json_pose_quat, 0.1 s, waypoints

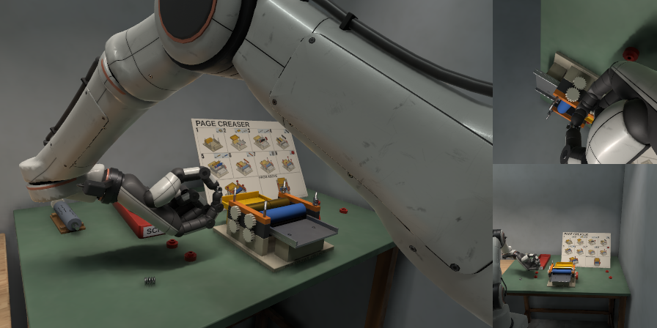R 615 16 156, 0 -93 36, -1 -36 -93, 0, tips 25 52 155, 26 78 157, 9 64 89, -15 61 79, -31 60 72. Base. Camera 56 250 335, 87 -45 -20, -44 -89 8
{"arm": {"position": [0.615, 0.016, 0.156], "rotation": [0.002, 0.003, -0.567, 0.824], "gripper": 0.000, "thumb": [0.025, 0.052, 0.155], "index": [0.026, 0.078, 0.157], "middle": [0.009, 0.064, 0.089], "ring": [-0.015, 0.061, 0.079], "little": [-0.031, 0.060, 0.072]}, "base": [0.000, 0.000, 0.000]}

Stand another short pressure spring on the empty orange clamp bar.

{"arm": {"position": [0.608, -0.002, 0.157], "rotation": [0.052, 0.141, -0.530, 0.834], "gripper": 0.001, "thumb": [0.025, 0.056, 0.153], "index": [0.027, 0.073, 0.154], "middle": [0.009, 0.063, 0.090], "little": [-0.030, 0.059, 0.073]}}
